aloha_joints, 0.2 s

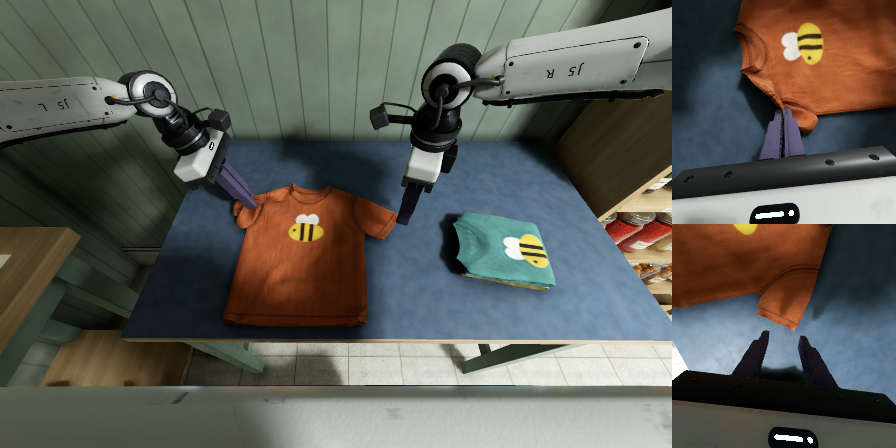R joints 109 29 -120 95 -74 68 -12, 482 -146 63, 0 0 -100, 94 -34 0, 51. L joints 95 44 -111 84 -67 62 -59, 525 192 34, 0 -34 -94, -100 1 -1, 3. Torso joints 321. Base. Head 0 54. Camera 143 0 479, 58 0 -81, 0 -100 0
[1.662, 0.767, -1.929, 1.462, -1.168, 1.083, -1.027, 0.02, 1.899, 0.505, -2.100, 1.653, -1.294, 1.194, -0.203, 0.40, 0.321, 0.000, 0.000, 0.000, -0.002, 0.950]

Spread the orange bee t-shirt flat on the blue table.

[1.662, 0.767, -1.929, 1.462, -1.168, 1.083, -1.027, 0.00, 1.889, 0.484, -2.093, 1.628, -1.291, 1.197, -0.213, 0.40, 0.321, 0.000, 0.000, 0.000, -0.001, 0.950]
